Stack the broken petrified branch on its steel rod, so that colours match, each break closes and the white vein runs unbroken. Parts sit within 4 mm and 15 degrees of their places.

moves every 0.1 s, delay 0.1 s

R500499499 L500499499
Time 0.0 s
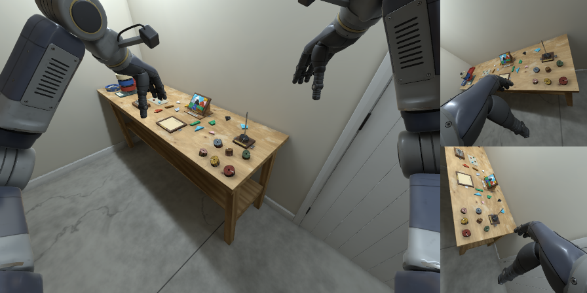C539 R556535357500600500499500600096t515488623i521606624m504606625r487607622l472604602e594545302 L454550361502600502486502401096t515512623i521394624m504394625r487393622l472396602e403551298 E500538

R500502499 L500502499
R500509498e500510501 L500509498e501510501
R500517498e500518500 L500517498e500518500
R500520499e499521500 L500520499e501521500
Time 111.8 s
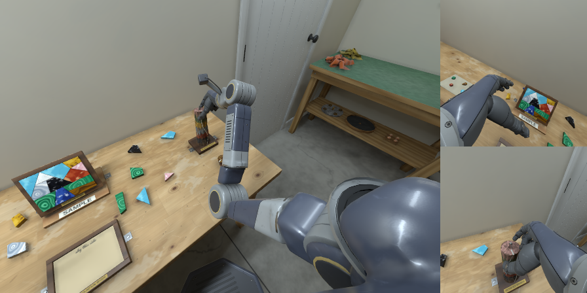C548 R482598385441581506501493600035t515513625i515581626m507543574r490540565l479538557e508612300 L374578269511564576599500486096t515512623i521394624m504394625r487393622l472396602e408617196 E479548

hold
Rl500501501
R502499499t500496500i500504500
R511496498l500501501
R522493496t500497500i500502500
R529495492500504501500l500500501
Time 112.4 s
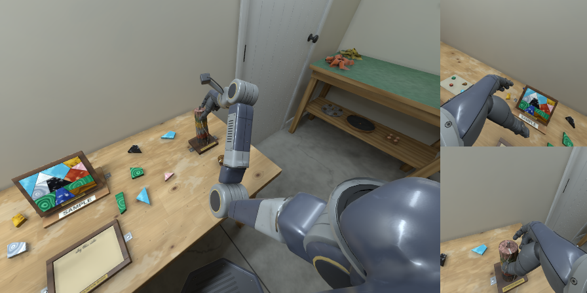C548 R487596384441581506501493600040t515509625i515584626m507544574r490540566l479539559e509612301 L374578269511564576599500486096t515512623i521394624m504394625r487393622l472396602e408617196 E479548

R530499487500510501500
R522505482500515501500
R513509480500517502500
R507512480501518502500
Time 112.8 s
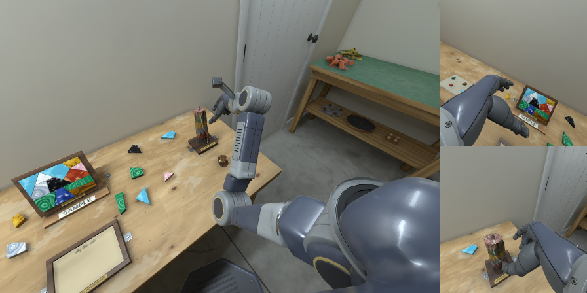C548 R496598378442579518521493598040t515509625i515584626m507544574r490540566l479539560e511618293 L374578269511564576599500486096t515512623i521394624m504394625r487393622l472396602e407617196 E479548

R505513481501518502500
R505513481501518502500
R505513481501519502500
R505513481501519502500
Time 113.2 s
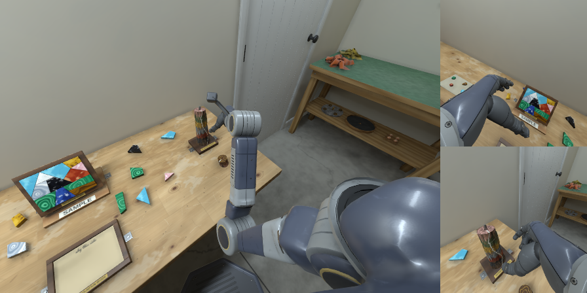C548 R498604371447577536547492588040t515509625i515584626m507544574r490540566l479539560e516627278 L374578269511564576599500486096t515512623i521394624m504394625r487393622l472396602e407617196 E479548

R504513481500518502500
R504513481501518501500
R504513481501518501500
R504512481501519502500
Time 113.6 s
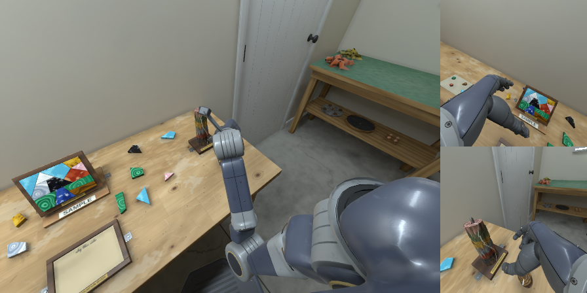C548 R500609363457575550569492571040t515509625i515584626m507544574r490540566l479539560e522631268 L374578269511564576599500486096t515512623i521394624m504394625r487393622l472396602e407617196 E479548

R504513481501519502500
R504513481502518501500
R504513482502518501500
R504513482502519501500
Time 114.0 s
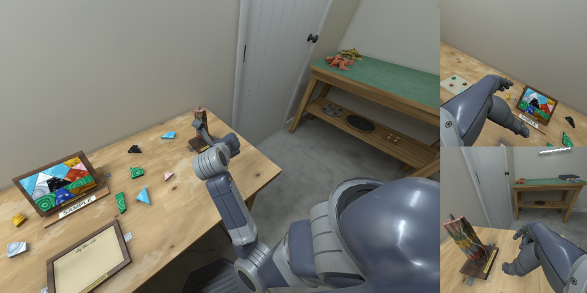C548 R502615356472573562587492549040t515509625i515584626m507544574r490540566l479539560e528633263 L374578269511564576599500486096t515512623i521394624m504394625r487393622l472396602e407617196 E479548

R504513482502519501500
R503513482502518501500
R503513482501518501500
R503512483501517500500
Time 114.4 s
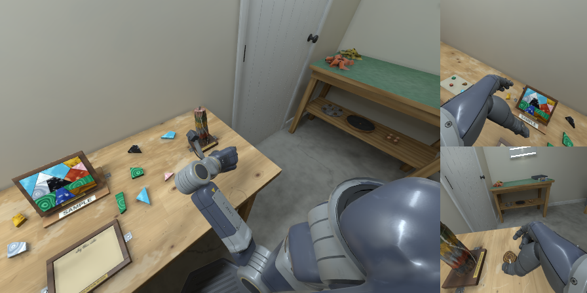C548 R504621348490570570597492523040t515509625i515584626m507544574r490540566l479539560e528633261 L374578269511564576599500486096t515512623i521394624m504394625r487393622l472396602e407617196 E479548

R503510485501515500500
R503508489501512500500
R502505493501508500500
R501503496500504500500
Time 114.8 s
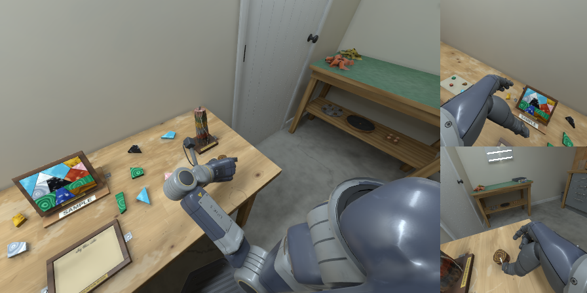C548 R505624343503569572599491505040t515509625i515584626m507544574r490540566l479539560e526633261 L374578269511564576599500486096t515512623i521394624m504394625r487393622l472396602e407617196 E479548

hold
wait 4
R502500500
hold
hold
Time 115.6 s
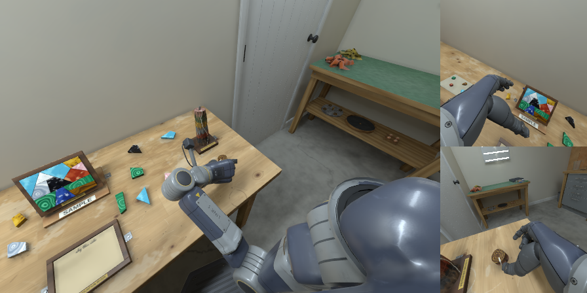C548 R505625343504569572600491504040t515509625i515584626m507544574r490540566l479539560e526633261 L374578269511564576599500486096t515512623i521394624m504394625r487393622l472396602e407617196 E479548

hold
R501506504500500501500
R501512509
R502517513
R502519515
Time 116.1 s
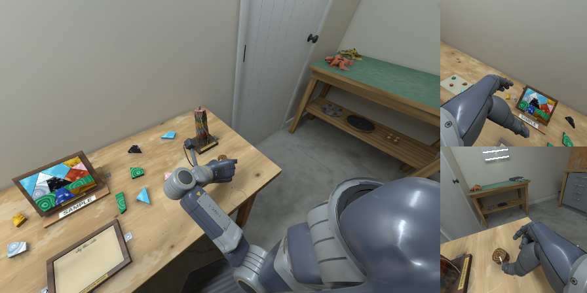C548 R505628346503569572600492504040t515509625i515584626m507544574r490540566l479539560e526633262 L374578269511564576599500486096t515512623i521394624m504394625r487393622l472396602e407617196 E479548

R502517514
R501514511
R501512510e496498499
R501511510t500503500i500497500
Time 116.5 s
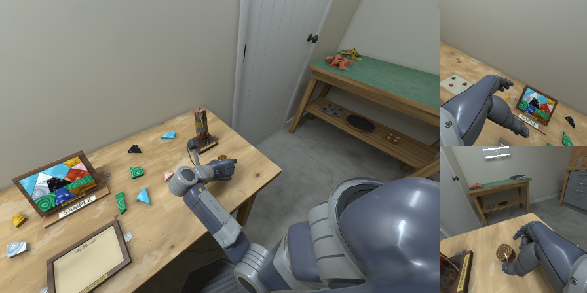C548 R505636352503569572600492503040t515509625i515584626m507544574r490540566l479539560e526632262 L374578269511564576599500486096t515512623i521394624m504394625r487393622l472396602e407617196 E479548

R501510508t500504500i500496500
R502508506t500501500i500499500
R502504503t500508499i500493499m500500499r500500499l500500499
R501501501t500501500i500497500m499500500r500500501l501500500
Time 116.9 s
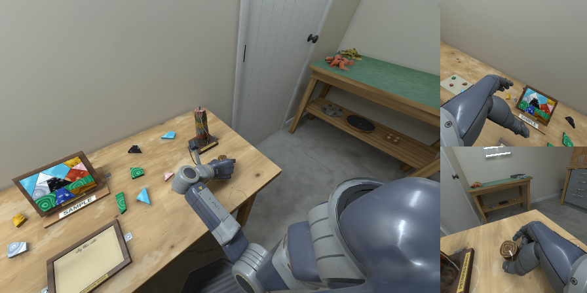C548 R506640355503569572600492504036t515512625i515581626m507544574r490540566l479539559e525632262 L374578269511564576599500486096t515512623i521394624m504394625r487393622l472396602e408617196 E479548

Rt501509499i501490499m500500498r500500499l500501499
Rt500502500i500497500m500500501r500500501l500500501
Rt500504500i500496500
Rt500499500i500501500
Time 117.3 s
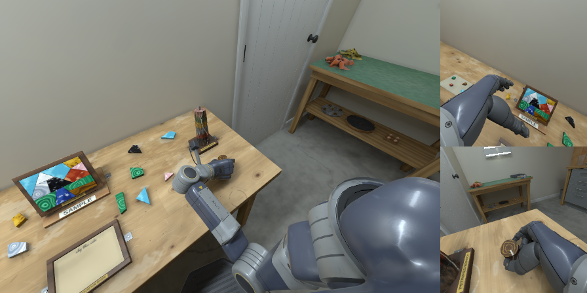C548 R505640355503569572600492504026t515518624i515573625m506543574r490540566l479539560e525632262 L374578269511564576599500486096t515512623i521394624m504394625r487393622l472396602e408617196 E479548

Rt500507499i500493499m500500499r500500499l500500499
Rt501515497i501485497m500500497r500500497l501500497
Rt501520496i502481495
Rm500500497r500500497l501501497
Rt502520496i503481496m500500497r500500497
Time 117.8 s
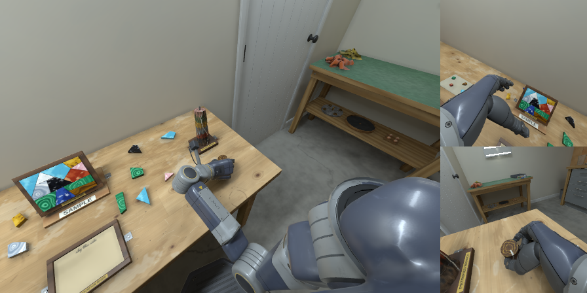C548 R505640355503569572600492504022t515520624i515571625m506544571r490540563l479539557e525632262 L374578269511564576599500486096t515512623i521394624m504394625r487393622l472396602e408617196 E479548

Rm500500497r500500497l500500498
Ri502481495m500500497r500500497l500500498
Rm500500497r500500497l500500498
R501498499
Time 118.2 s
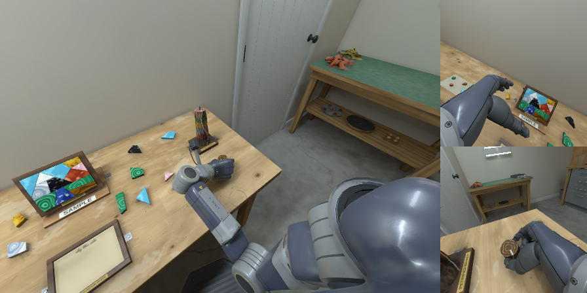C548 R505640355503569572600492504022t515520624i516570625m506544567r490540559l479540554e525632262 L374578269511564576599500486096t515512623i521394624m504394625r487393622l472396602e408617196 E479548

R501490499m500500497r500501498l500501498
R501479500
R501471501500497501500
R500466503500494501500m500501498r499501499l500501499
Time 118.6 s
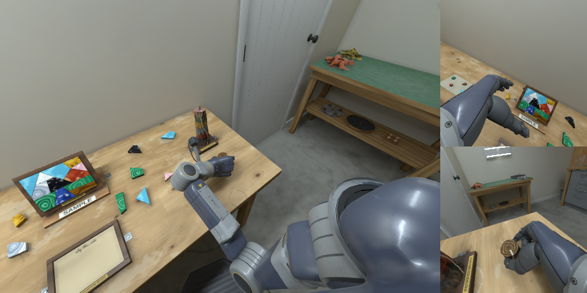C548 R505632356501569572600492506022t515520624i515570625m506544564r490541558l479541552e523632263 L374578269511564576599500486096t515512623i521394624m504394625r487393622l472396602e408617196 E479548

R498463506501490501500
R497463508501486502500
R496466509501483502500r500501499
R496468510501481502500
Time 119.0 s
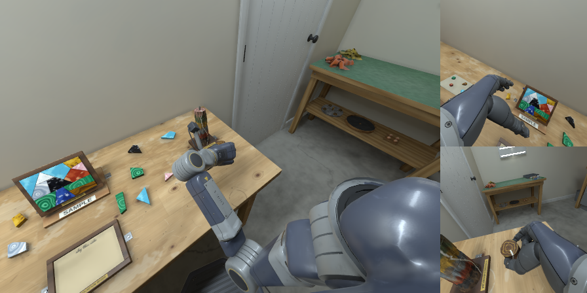C548 R503617359486569571597494525023t515520624i515570625m506545563r490542557l478542551e520631265 L374578269511564576599500486096t515512623i521394624m504394625r487393622l472396602e408617196 E479548

R495470511501481503500
R495470511500482503500
R496471510500482502500
R496471510500481502500
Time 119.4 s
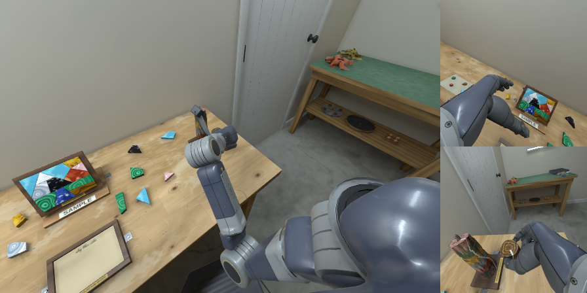C548 R499604364464568564586498551023t515520624i515570625m506545563r490542556l478542551e516629269 L374578269511564576599500486096t515512623i521394624m504394625r487393622l472396602e408617196 E479548

R496472511500481502500
R496474512499482503500
R495476512499482503500
R495478511500481502500
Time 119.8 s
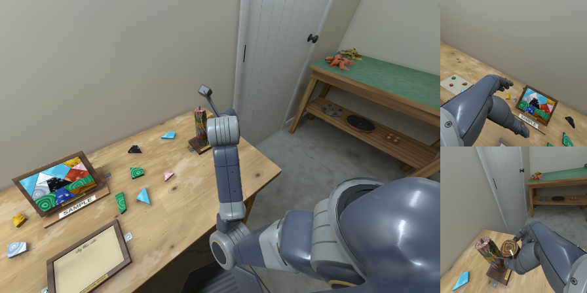C548 R496593368445567550569502573023t515520624i515570625m506545563r490542556l478542551e508623278 L374578269511564576599500486096t515512623i521394624m504394625r487393622l472396602e408617196 E479548

R495480511500481502500e485481525
R495482511499482502500
R494484511499482502500
R495486512499482502500
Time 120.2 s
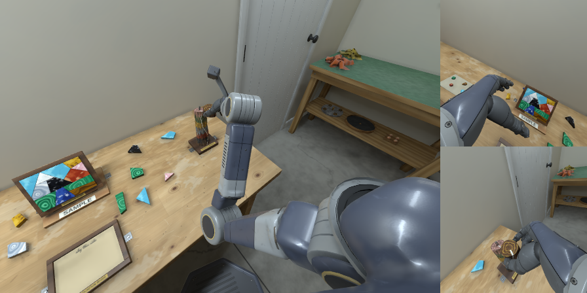C548 R492585373432566532546504589023t515520624i515570625m506545563r490542556l478542551e503614290 L374578269511564576599500486096t515512623i521394624m504394625r487393622l472396602e408617196 E479548

R495488512499481501500
R495491512498481501500
R494494512498482502500
R494496512498482502500
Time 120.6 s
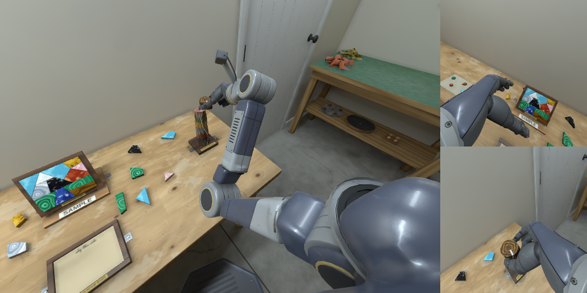C548 R489581378425565509519508598023t515520624i515570625m506545563r490542556l478542551e503606301 L374578269511564576599500486096t515512623i521394624m504394625r487393622l472396602e408617196 E479548

R494498512498482501500
R494499512498482501500
R493500512498482501500
R493499511498483501500
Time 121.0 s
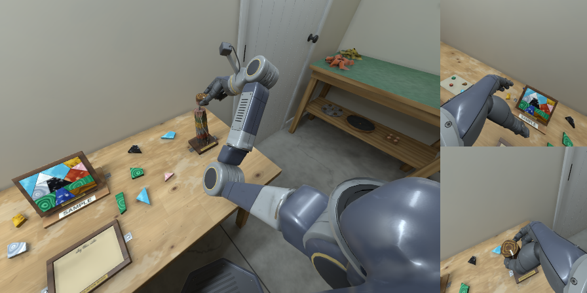C548 R485581382425564486491511599023t515520624i515570625m506545563r490542556l478542551e506598311 L374578268511564576599500486096t515512623i521394624m504394625r487393622l472396602e408617196 E479548

R495499509499486501500
R496499507499489501500
R497499505499492500500
R499499504500494500500
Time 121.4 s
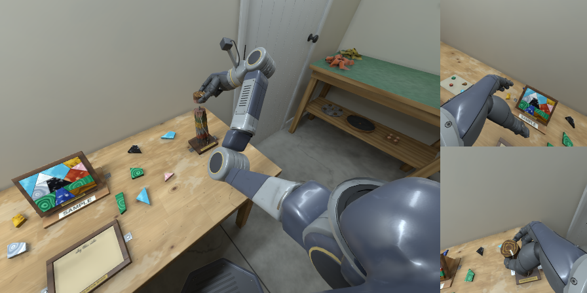C548 R483581385428563471473513595023t515520624i515570625m506545563r490542556l478542551e509593317 L374578268511564576599500486096t515512623i521394624m504394625r487393622l472396602e408617196 E479548

hold
Rt501520495r500501499
R501499499
hold
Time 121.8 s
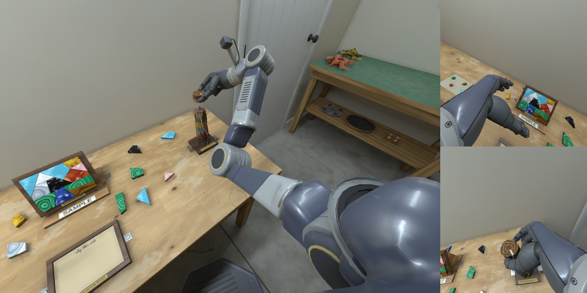C548 R483581386429563469470513595023t515520624i515570625m506545563r490543556l478542551e509592318 L374578268511564576599500486096t515512623i521394624m504394625r487393622l472396602e408617196 E479548

hold
hold
R501505499500499500500
R500510498
R500511499499499500500
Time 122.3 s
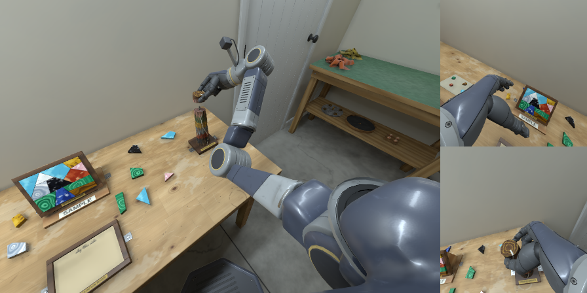C548 R483583386429563469470513594023t515520624i515570625m506545563r490543556l478542551e509593317 L374578268511564576599500486096t515512623i521394624m504394625r487393622l472396602e408617196 E479548

R500508499
R501508499
R501507499
R501506499
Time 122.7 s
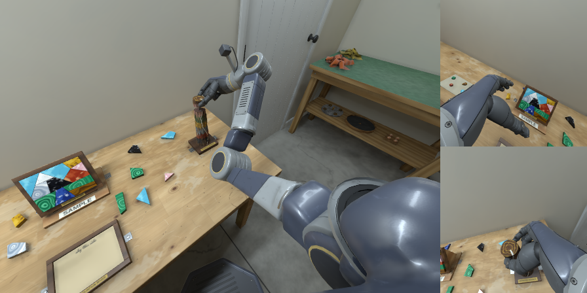C548 R482587385430563468469514594023t515520624i515570625m506545563r490543556l478542551e510595316 L374578268511564576599500486096t515512623i521394624m504394625r487393622l472396602e408617196 E479548

R502506499
R502507499
R501506500
R501503499
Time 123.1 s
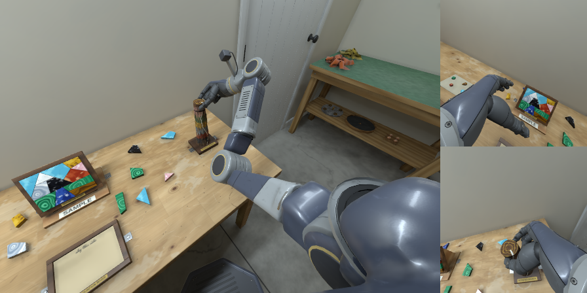C548 R482590385429563468469514594023t515520624i515570625m506545563r490543556l478542551e510597315 L374578268511564576599500486096t515512623i521394624m504394625r487393622l472396602e408617196 E479548

hold
hold
hold
hold
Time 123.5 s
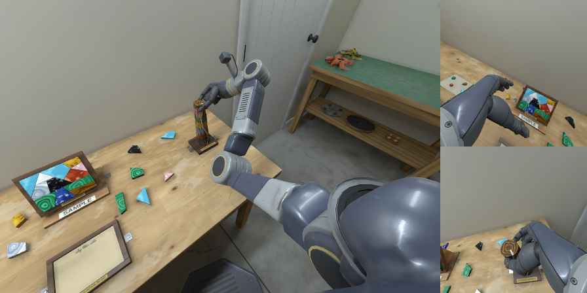C548 R482590385429563468469513594023t515520624i515571625m506545563r490543556l478542551e510597315 L374578268511564576599500486096t515512623i521394624m504394625r487393622l472396602e408617196 E479548

Rt501515497i502486496
Rt500505499i501495499
Rt500499500i500501500
Rt500498500i500502500
Rt500497500i500503500
Rt501496500i500504500
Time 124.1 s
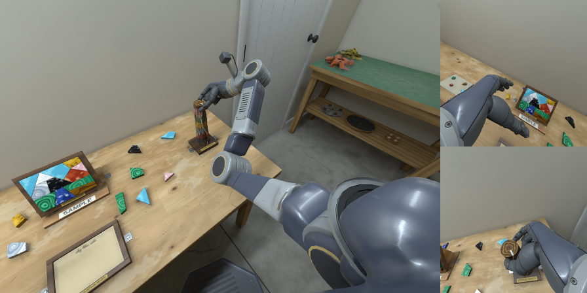C548 R482590385429563468469514594027t514518624i515574625m506545563r490543556l478542551e510597315 L374578268511564576599500486096t515512623i521394624m504394625r487393622l472396602e408617196 E479548

R501500500t501496500i500506500m500499505r500498504l500499502
Ri500504500m500498507r500499504l501498505
Rt500499500m500499509r500498507l500499504
Rm500500506
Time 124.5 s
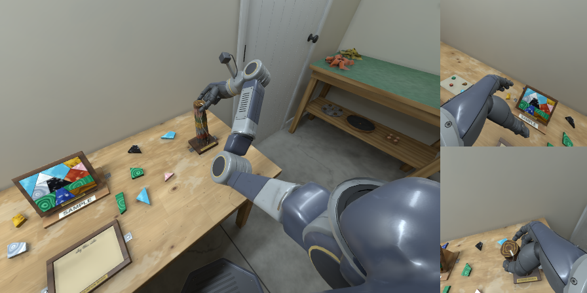C548 R482591385429563468469514594032t515514624i515579625m506543570r490541561l478540555e510597315 L374578268511564576599500486096t515512623i521394624m504394625r487393622l472396602e408617196 E479548

R503499500t500497500i500504500m500501504r500500503l500500502
R510496503t500496500i500505500r500500502
R518493507r500500502
R525491512r500500502l500500502
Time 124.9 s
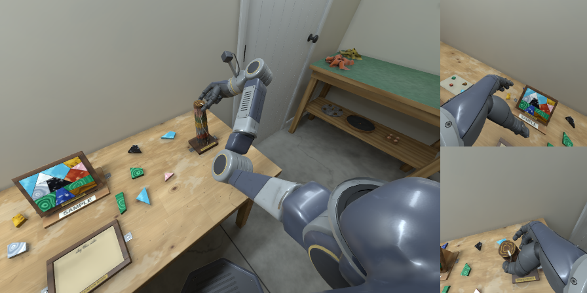C548 R486589387429563468469514594038t515511624i515583625m506544574r490540564l478540557e512596318 L374578268511564576599500486096t515512623i521394624m504394625r487393622l472396602e408617196 E479548

R528490516m500500501
R527488521r500500501
R525487525
R522487527l501499501
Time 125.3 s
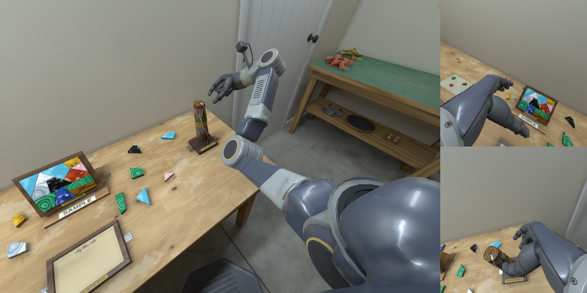C548 R497584396429563467469514594039t515510624i515583625m506544574r490541566l478540559e520588326 L374578268511564576599500486096t515512623i521394624m504394625r487393622l472396602e408617196 E479548

R518488525
R513491519
R509494513
R505497506
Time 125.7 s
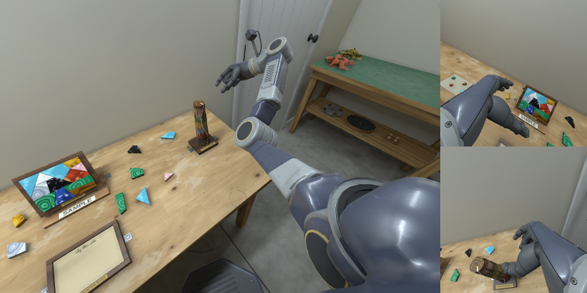C548 R503581405430563467469514594039t515510624i515584625m506544574r490540566l479539560e528579331 L374578268511564576599500486096t515512623i521394624m504394625r487393622l472396602e408617196 E479548

hold
hold
hold
hold
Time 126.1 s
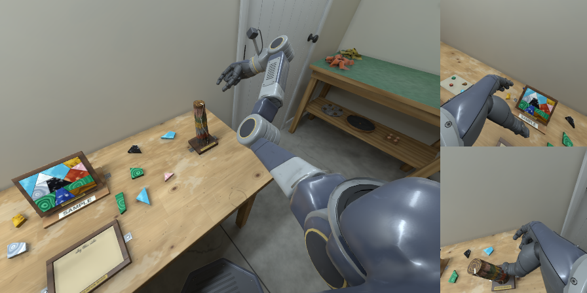C548 R503581406429563468469514594039t515510624i515584625m506544574r490540566l479539560e528579332 L374578268511564576599500486096t515512623i521394624m504394625r487393622l472396602e408617196 E479548

R500499498
hold
hold
hold
hold
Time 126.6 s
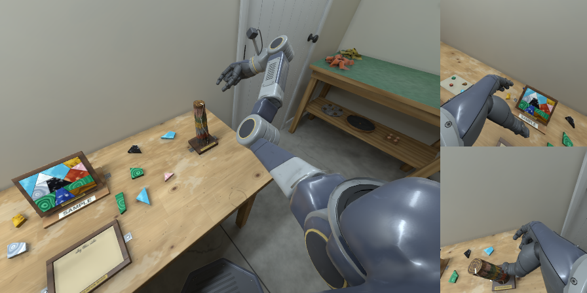C548 R503580406429563468469514594039t515510624i515584625m506544574r490540566l479539560e528579332 L374578268511564576599500486096t515512623i521394624m504394625r487393622l472396602e408617196 E479548

hold
hold
hold
hold
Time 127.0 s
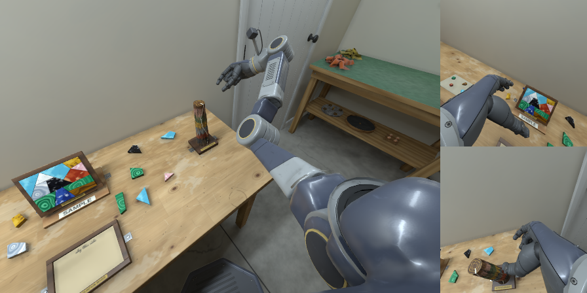C548 R503580406429563468469514594039t515510624i515584625m506544574r490540566l479539560e528579332 L374578268511564576599500486096t515512623i521394624m504394625r487393622l472396602e408617196 E479548

hold
hold
hold
hold
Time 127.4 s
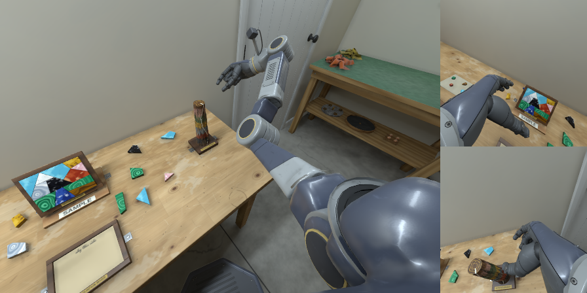C548 R503580406429563468469514594039t515510624i515584625m506544574r490540566l479539560e528579332 L374578268511564576599500486096t515512623i521394624m504394625r487393622l472396602e408617196 E479548

done
